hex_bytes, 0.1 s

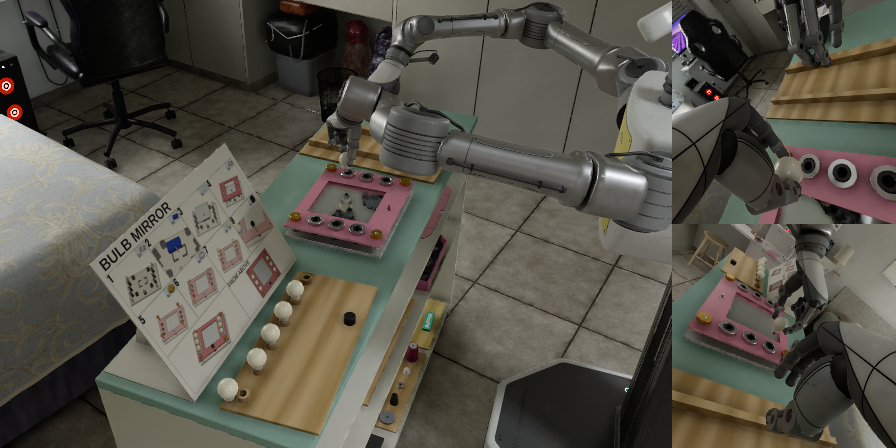R 112 793 1569, -11 98 -13, -61 -17 -77, 36, tips 14 25 134, 26 77 136, 6 76 135, -11 44 71. L 22 811 1403, 0 100 -1, 35 -1 -94, 16, tips 15 -28 134, 17 -72 135, 7 -49 68, -12 -46 60. Base. Camera 1740, 0 59 81, 100 1 0

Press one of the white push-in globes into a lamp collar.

800800800800800800A5B8008008008008008008008008008008008008297BA83A80280F81BFD2800800800800800800800800800800800800800800800
